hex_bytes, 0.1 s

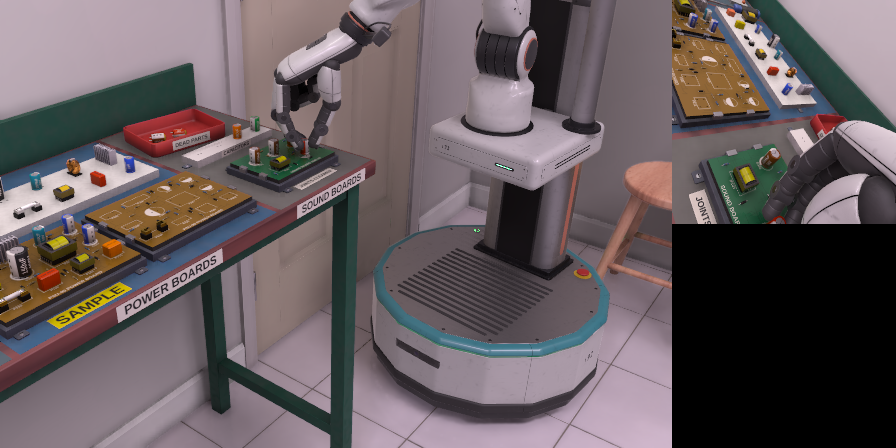R -45 503 1226, -1 100 -3, -100 -1 3, 3, tips 22 55 176, 35 81 177, 9 78 178, -15 61 79, -32 59 72. Camera 1377, 1 48 88, 100 -1 0

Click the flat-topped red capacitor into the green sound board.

7FD7FF80C800800800FFF800800800800800800800800800800800800800800800
